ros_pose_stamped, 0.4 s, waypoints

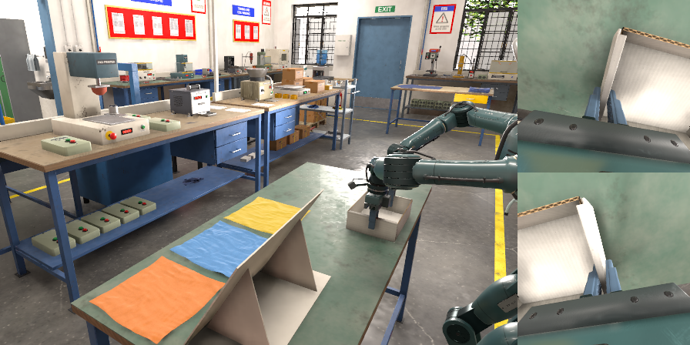R 462 -237 38, 0 1 -100, -1 -100 -1, 9. L 467 1 44, -1 4 -100, -1 -100 -4, 14. Base. Camera 214 1141 621, 50 -80 -33, -84 -54 1
right_pose: {position: {x: 0.4621, y: -0.2373, z: 0.0379}, orientation: {x: -1.000, y: 0.006, z: -0.001, w: 0.003}}
right_gripper: {position: 0.0089}
left_pose: {position: {x: 0.4668, y: 0.0005, z: 0.0442}, orientation: {x: -1.000, y: 0.004, z: 0.003, w: 0.019}}
left_gripper: {position: 0.0136}
base: {forward: 0.0000, left: 0.0000, turn_left: 0.000}

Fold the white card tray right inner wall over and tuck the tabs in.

right_pose: {position: {x: 0.4619, y: -0.2370, z: 0.0359}, orientation: {x: -1.000, y: 0.005, z: -0.001, w: 0.004}}
right_gripper: {position: 0.0065}
left_pose: {position: {x: 0.4669, y: -0.0002, z: 0.0432}, orientation: {x: -1.000, y: 0.004, z: 0.003, w: -0.008}}
left_gripper: {position: 0.0064}
base: {forward: -0.0001, left: 0.0001, turn_left: 0.000}
